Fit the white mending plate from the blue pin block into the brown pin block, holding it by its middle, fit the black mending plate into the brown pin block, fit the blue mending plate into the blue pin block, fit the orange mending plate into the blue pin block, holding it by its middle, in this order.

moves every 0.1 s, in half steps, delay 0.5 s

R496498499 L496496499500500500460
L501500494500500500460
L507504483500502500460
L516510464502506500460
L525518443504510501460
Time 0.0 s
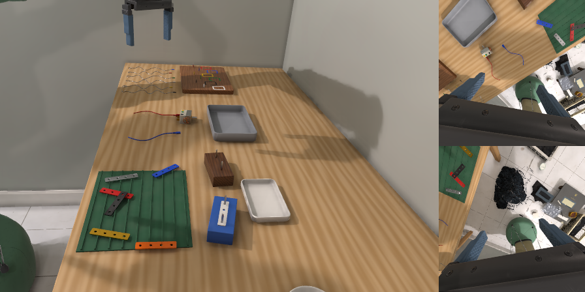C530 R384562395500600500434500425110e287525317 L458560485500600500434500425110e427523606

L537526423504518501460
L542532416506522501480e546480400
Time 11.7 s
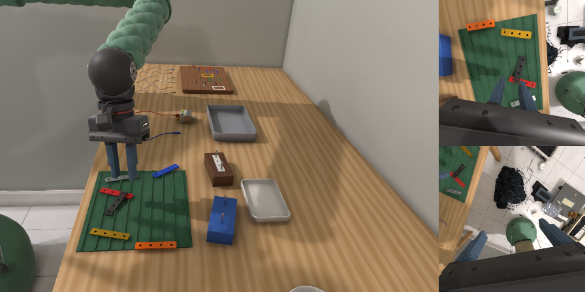C530 R384562395500600500434500425110e287524317 L457612403509598482404513523028e449533537

hold
L498508500
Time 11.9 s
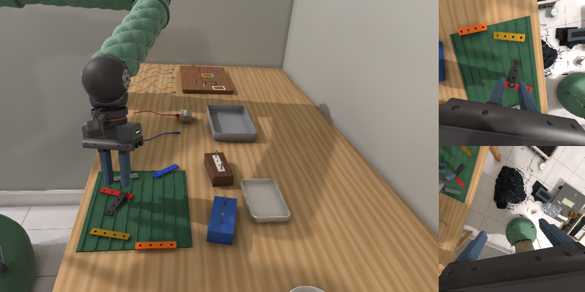C530 R384562395500600500434500425110e287524317 L455615401509598480404514525028e449535537

L498520500
L498530500
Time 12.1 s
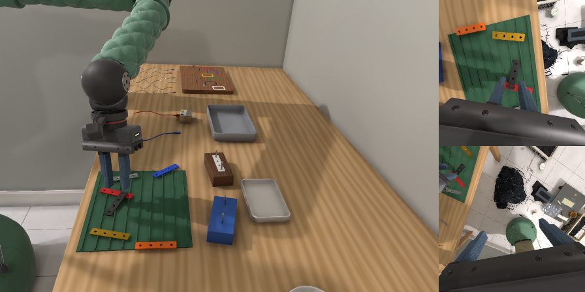C530 R384562395500600500434500425110e287524317 L455616401509597479404514525028e449535537

L498530500
L498524500
L498512502
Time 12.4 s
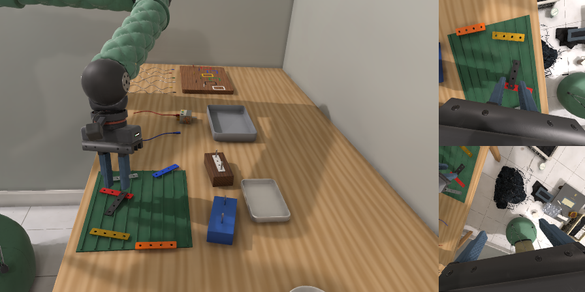C530 R384562395500600500434500425110e287524317 L455616401509597479404514525028e449535537

hold
L496498499
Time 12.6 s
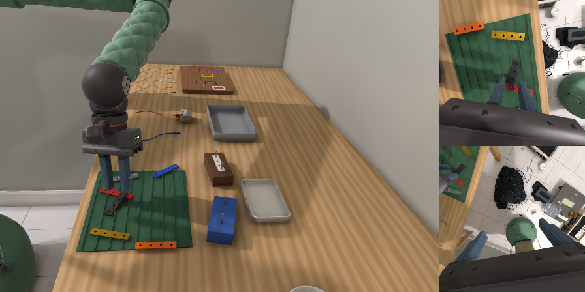C530 R384562395500600500434500425110e287525317 L455619401509597479404514525028e450537536

L496496499498500498472
hold
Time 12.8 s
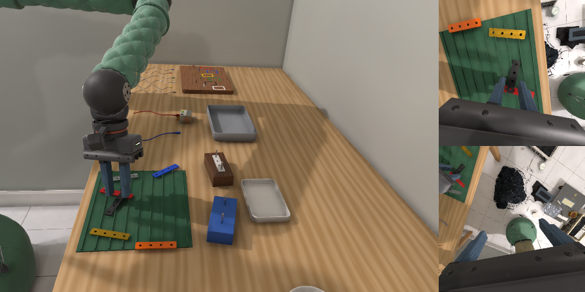C530 R384562395500600500434500425110e287525317 L455622401509597479404514525028e450538536

L498496500500500500500
hold
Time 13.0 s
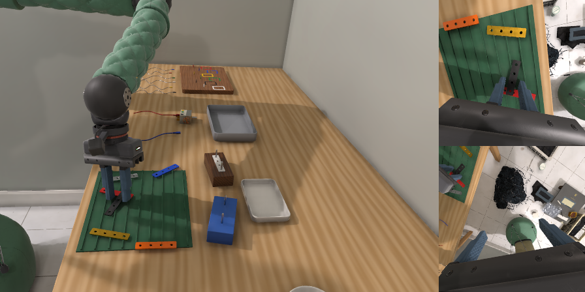C530 R384562395500600500434500425110e287524317 L455624401509597479404514525028e450539536

L498498500
hold
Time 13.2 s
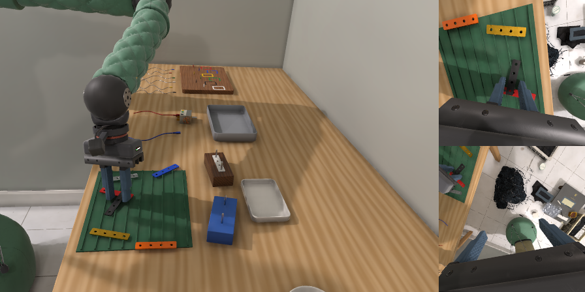C530 R384562395500600500434500425110e287524317 L455624401509597479404514525028e450539536

hold
hold
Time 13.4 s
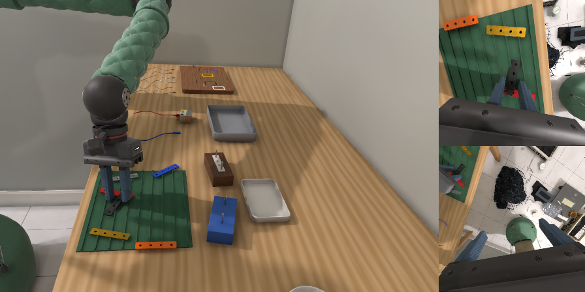C530 R384562395500600500434500425110e287524317 L455624401510597479404515525028e449539536

L498486502e500498486
L500476502e502490490
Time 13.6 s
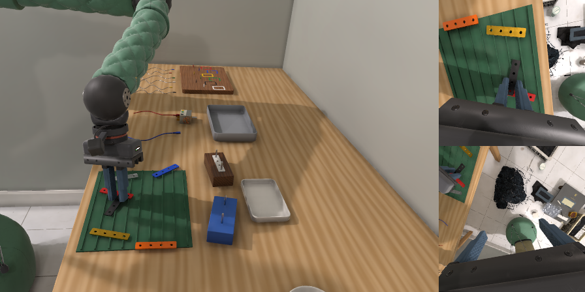C530 R384562395500600500434500425110e287524317 L455624401509597479404515525015e449539536

L511458510500496500500
L527450521500492502500
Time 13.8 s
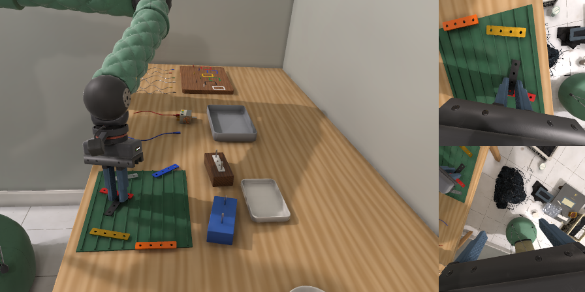C530 R384562395500600500434500425110e287524317 L455624401509597479404515525015e449539536

L553448539497484506500
L572462554497480506500e498498538
L584472560497478508500e497500544
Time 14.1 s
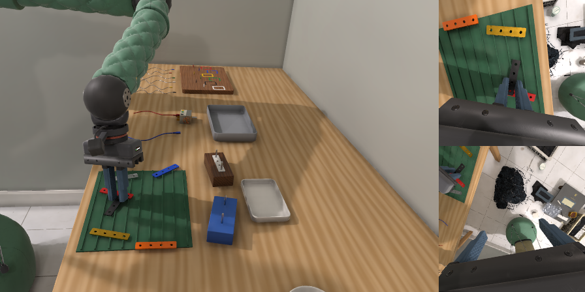C530 R384562395500600500434500425110e287524317 L455623401509597479404515525015e449539536

L586476560497478506500e496502538
Re502508500 L585478562497476506500e496504536
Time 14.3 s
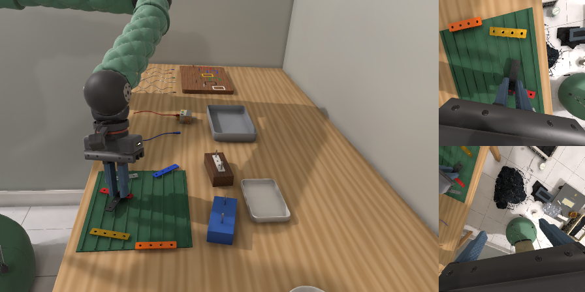C530 R384562395500600500434500425110e287525317 L457618402510597479404515524015e449536539

L582480560497476506500e495504532
L584476558497478506500
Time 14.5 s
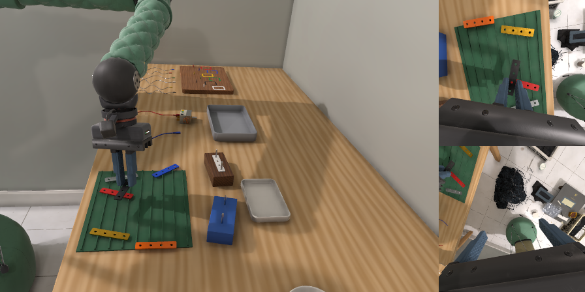C530 R384562395500600500434500425110e287525317 L461615405509597479403513519015e449535542

R496496499 L584476558497478506500
L582480560497478506500
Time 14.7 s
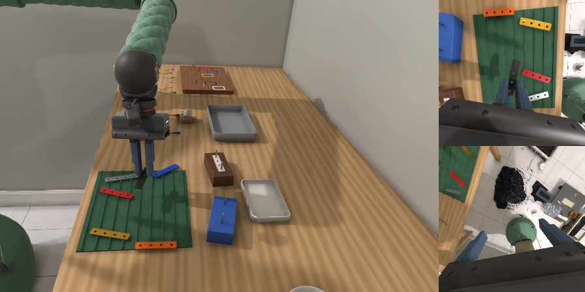C530 R384562395500600500434500425110e287524317 L470612412508597478401511512015e449534548

L578488559497478506500e498506510
L561500546497484504500e500504500
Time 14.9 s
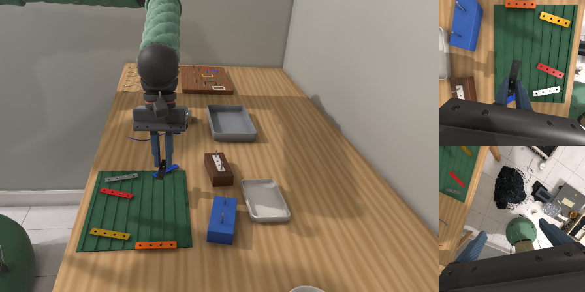C530 R384562395500600500434500425110e287524317 L479610418508597478400509503015e448534553

L546512532500488502500
L523520518
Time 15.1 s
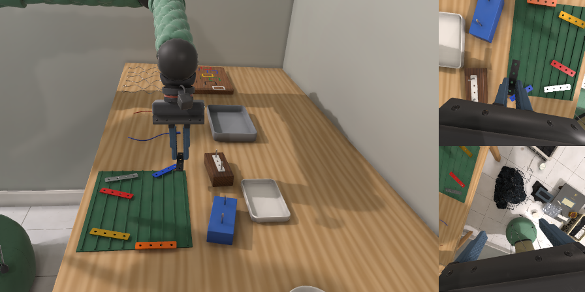C530 R384562395500600500434500425110e287524317 L488608424507597477400506495015e447534557

L507516505500498500500
L498508502
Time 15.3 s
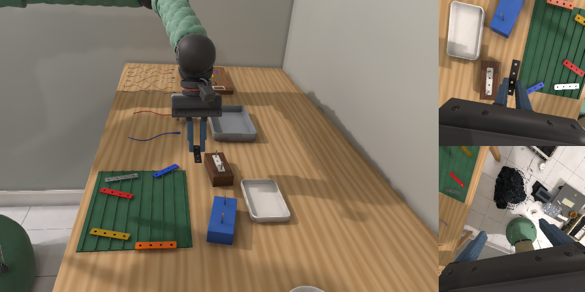C530 R384562395500600500434500425110e287524317 L497606431507597477401504487015e446535561

hold
hold
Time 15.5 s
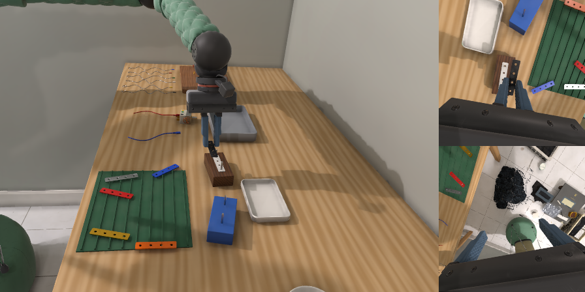C530 R384562395500600500434500425110e287525317 L505607437506597476402501480015e446535563

hold
hold
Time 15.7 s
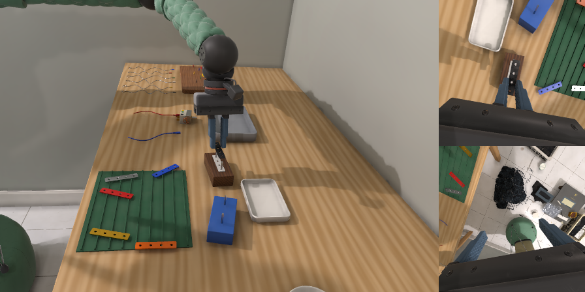C530 R384562395500600500434500425110e286525317 L508609438506597476402501478015e446535563

hold
hold
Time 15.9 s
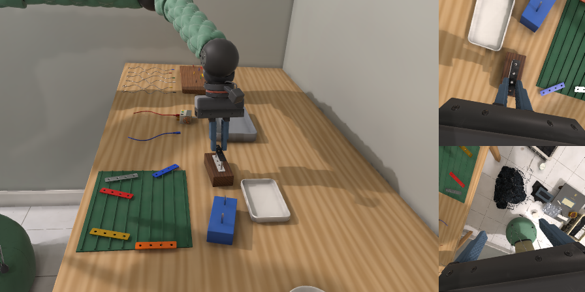C530 R384562395500600500434500425110e287524317 L508611438506597476402501478015e446536563

L496496497
hold
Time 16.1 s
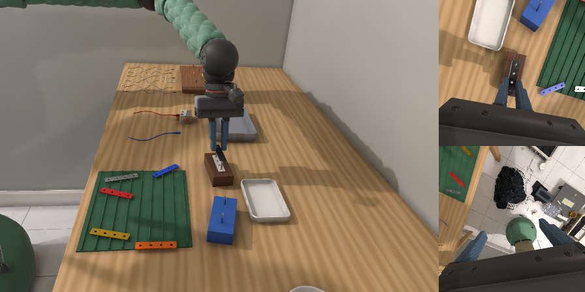C530 R384562395500600500434500425110e287524317 L508610439507597476402501478015e446536564

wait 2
L498500502
L498504502
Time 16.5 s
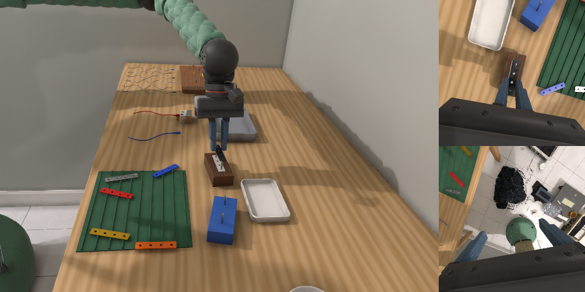C530 R384562395500600500434500425110e287524317 L508611438506597476402501478015e446536563

L498508502
L498510500
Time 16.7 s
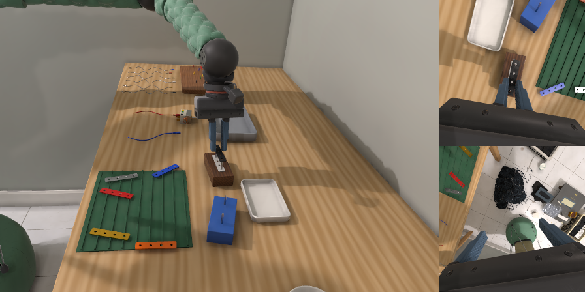C530 R384562395500600500434500425110e287524317 L508611438506597476402501478015e446536563

L498514500
L496516499
L496514501
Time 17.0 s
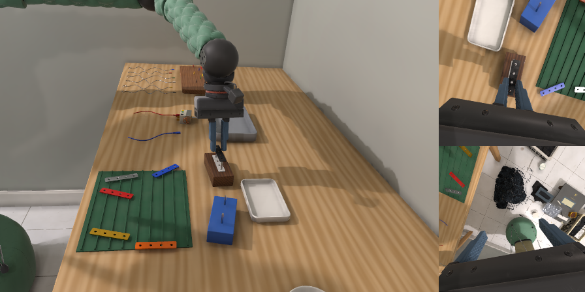C530 R384562395500600500434500425110e287524317 L508611438506597476402501478015e446536563

L498512502
L498508500
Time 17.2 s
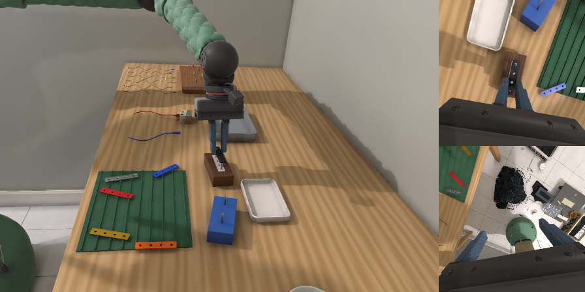C530 R384562395500600500434500425110e287524317 L508612438506597476402501478015e446537563

L498502500
L498498500
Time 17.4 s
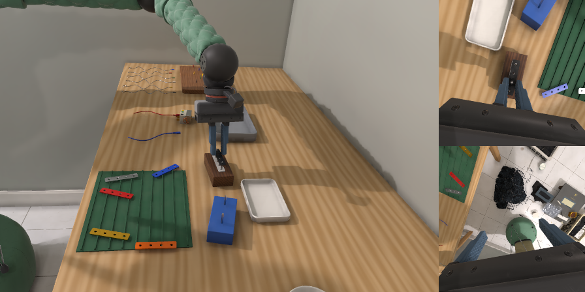C530 R384562395500600500434500425110e287524317 L508614438506597476402501478015e446538563

hold
hold
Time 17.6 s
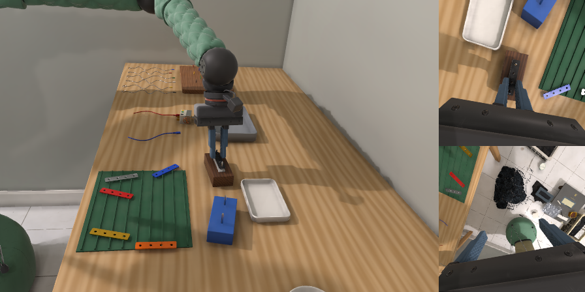C530 R384562395500600500434500425110e287524317 L508616438506597476402501478015e446538563

hold
hold
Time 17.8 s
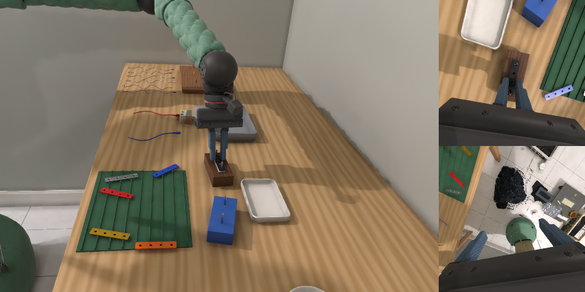C530 R384562395500600500434500425110e287524317 L508618438506597476402501478015e446539563

L498496502
hold
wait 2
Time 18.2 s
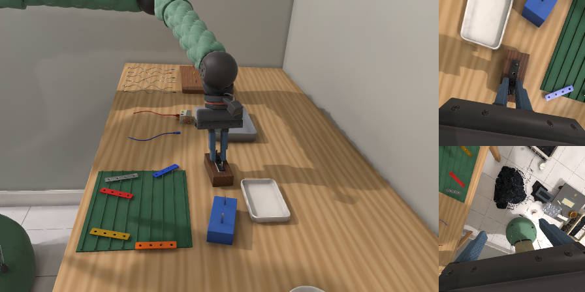C530 R384562395500600500434500425110e287524317 L508618438506597476402501478015e446539563

L496498501500500498513
hold
L498498500500500500500
L498498500
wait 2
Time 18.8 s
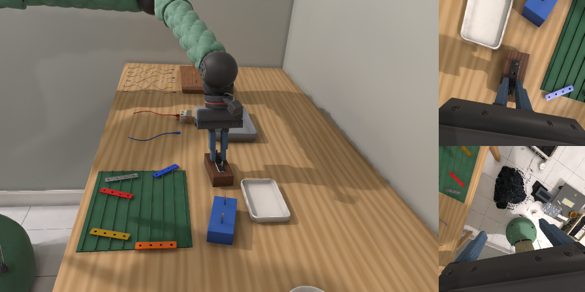C530 R384562395500600500434500425110e287524317 L508618438507597476402501478015e446539563

L496488501
L496478501
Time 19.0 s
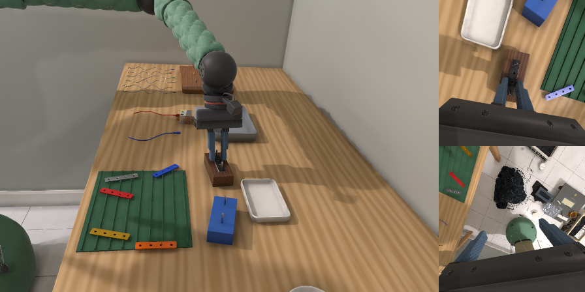C530 R384562395500600500434500425110e287524317 L508618439507597476402502478027e446539563

L494460499502502500500
L490442498504508499500e503480480
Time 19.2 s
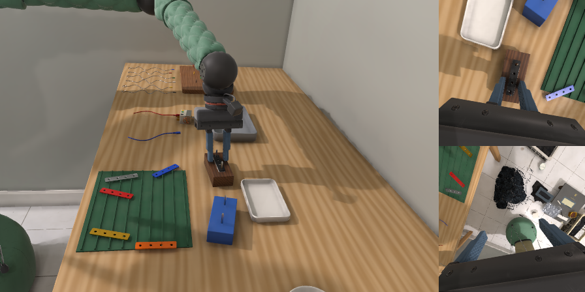C530 R384562395500600500434500425110e287524317 L508618438507597476402501478028e446539563

L472442496511522496500
L449458490521538495500
L432486485527548494500
